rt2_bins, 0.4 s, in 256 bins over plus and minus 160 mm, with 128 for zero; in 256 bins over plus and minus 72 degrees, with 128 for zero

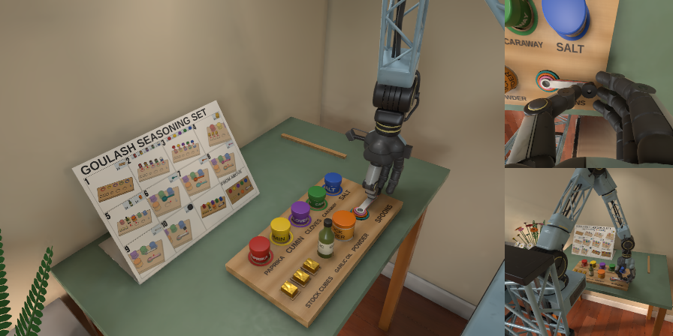R 503 -242 62, 0 0 -100, 12 -99 0, 26, tips 0 -25 176, 30 20 177, 0 24 179, -30 20 178. Camera 166 518 686, 60 -55 -58, -70 -72 -5

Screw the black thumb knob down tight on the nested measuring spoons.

0 128 128 128 128 128 51 238 128 133 126 128 126 127 128 125 127 128 126 127
